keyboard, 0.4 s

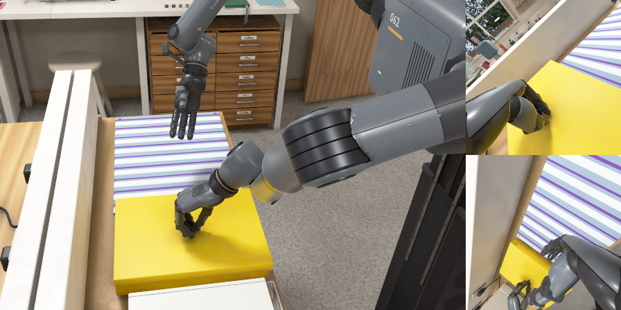R -105 653 1050, -3 14 -99, -18 97 14, 76, tips 17 0 124, 28 93 125, 6 93 125, -17 93 121. L -52 766 792, 0 100 0, 100 0 1, 0, tips 15 -42 122, 24 -53 125, 6 -52 125, -13 -52 121. Camera 834, 3 58 81, 100 -4 0

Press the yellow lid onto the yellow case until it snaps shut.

R> x1 L> d1 f7 s1
